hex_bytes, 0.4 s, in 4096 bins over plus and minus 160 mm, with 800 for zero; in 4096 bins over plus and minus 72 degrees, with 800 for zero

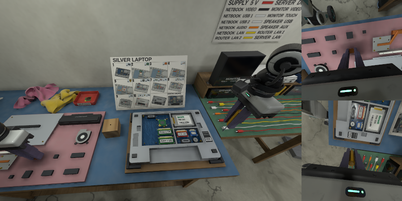R 315 373 247, 0 100 0, -6 0 100, 17. L -478 485 160, 0 100 0, -100 0 -7, 19. Base. Head 0 45. Camera 1336, 0 71 71, 100 0 0

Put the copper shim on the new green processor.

800800800800800800FFF80080179C800800800E33800800800800800
